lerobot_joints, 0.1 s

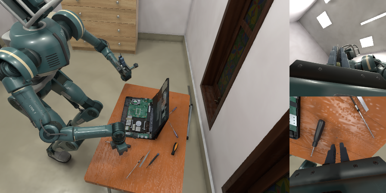R joints 40 22 -44 67 -139 88 -17, 520 -206 58, 0 0 -100, 70 -72 0, 14. L joints 15 42 -46 87 25 97 -90, 371 217 368, 0 -35 94, -81 55 20, 9. Torso joints 236. Base. Camera 766 -717 1069, -17 68 -71, 96 29 5
{"right_j1.pos": 39.6, "right_j2.pos": 21.7, "right_j3.pos": -44.4, "right_j4.pos": 67.0, "right_j5.pos": -139.4, "right_j6.pos": 87.5, "right_j7.pos": -17.3, "right_grip.pos": 12, "left_j1.pos": 15.3, "left_j2.pos": 42.0, "left_j3.pos": -46.1, "left_j4.pos": 86.9, "left_j5.pos": 24.8, "left_j6.pos": 97.4, "left_j7.pos": -90.0, "left_grip.pos": 8, "t1.pos": 235.9, "forward.pos": 0.0, "left.pos": 0.0, "turn_left.pos": 0.0}

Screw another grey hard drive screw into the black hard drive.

{"right_j1.pos": 39.4, "right_j2.pos": 20.3, "right_j3.pos": -45.2, "right_j4.pos": 63.0, "right_j5.pos": -140.0, "right_j6.pos": 84.3, "right_j7.pos": -18.3, "right_grip.pos": 12, "left_j1.pos": 15.3, "left_j2.pos": 42.0, "left_j3.pos": -46.1, "left_j4.pos": 86.9, "left_j5.pos": 24.8, "left_j6.pos": 97.3, "left_j7.pos": -90.0, "left_grip.pos": 0, "t1.pos": 235.8, "forward.pos": 0.0, "left.pos": -0.1, "turn_left.pos": 0.0}
